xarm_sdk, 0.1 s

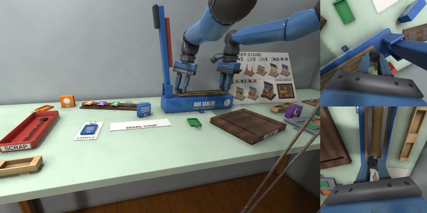R 570 -68 103, 0 0 -100, 97 25 0, 25. L 570 166 104, 0 16 -99, 65 75 12, 26. Base. Camera -110 443 299, 90 -24 -37, -25 -97 3
right.set_servo_cartesian([569.8, -67.9, 103.3, 179.7, 0.0, 104.3])
right.set_gripper_position(229)
left.set_servo_cartesian([569.9, 166.2, 104.2, 173.1, -5.7, 140.0])
left.set_gripper_position(234)
base.move(0.0, 0.0, 0.0)

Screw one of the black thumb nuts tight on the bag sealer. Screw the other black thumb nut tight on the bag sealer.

right.set_servo_cartesian([570.4, -70.1, 103.9, 179.7, 0.0, 85.8])
right.set_gripper_position(346)
left.set_servo_cartesian([570.9, 165.6, 104.9, 174.8, -7.6, 122.3])
left.set_gripper_position(343)
